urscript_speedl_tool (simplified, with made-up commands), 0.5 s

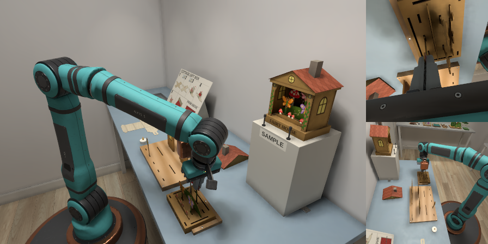R 29 503 561, -12 95 27, -91 0 -42, 1. Camera 587, -2 44 90, 100 3 0

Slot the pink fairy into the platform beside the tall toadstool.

speedl(in_tool([-0.001, 0.000, -0.001, 0.00, 0.00, 0.00]), a=5)
rq_move(220)
